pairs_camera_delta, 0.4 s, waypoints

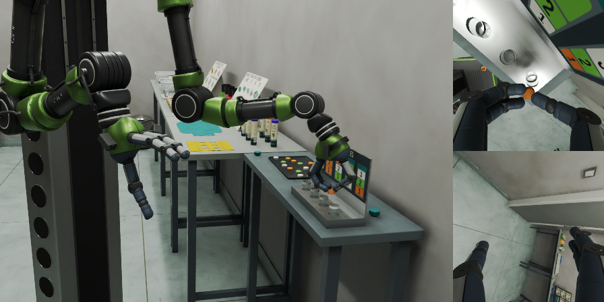R -113 56 771, 64 67 -38, 44 -72 -54, 126, tips 0 -75 146, 12 74 147, -12 74 147. L 277 106 1176, 2 98 22, 80 11 -59, 7, tips 0 12 129, 12 -12 131, -12 -12 131. Base. Camera 484, 3 -97 -26

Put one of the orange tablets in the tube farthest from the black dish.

R: position x=+0 y=+0 z=+0 index index_x=+0 index_y=+0 index_z=+0 middle middle_x=+0 middle_y=+0 middle_z=+0 | L: position x=+1 y=+14 z=-12 rotation rx=+0.0 ry=+0.1 rz=-0.4 grip=-7 thumb thumb_x=+0 thumb_y=-3 thumb_z=-1 index index_x=+0 index_y=+2 index_z=-1 middle middle_x=+0 middle_y=+1 middle_z=-1 | base forward=+0 left=+0 turn_left=+0.0
